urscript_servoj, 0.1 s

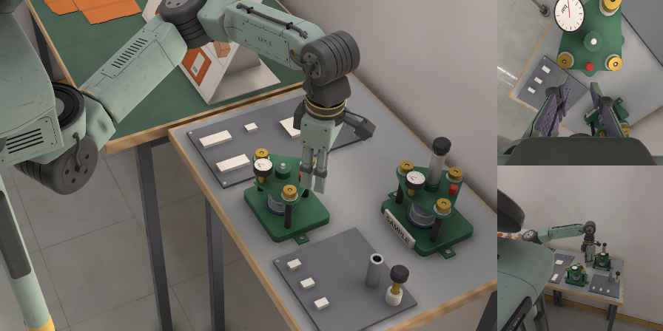R joints -25 107 72 104 -111 -103 149, 618 -230 142, 0 0 -100, 80 60 0, 35. Torso joints 591. Base. Camera 64 -927 1005, 37 62 -69, 86 -50 1
servoj([-0.4339, 1.8623, 1.2526, 1.8136, -1.9387, -1.7920, 2.6004])
rq_move(181)
set_torso([0.591])
set_base([0.000, 0.000, 0.0000])

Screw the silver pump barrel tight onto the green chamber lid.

servoj([-0.3032, 1.8682, 1.3073, 1.7187, -1.9103, -1.7730, 2.5982])
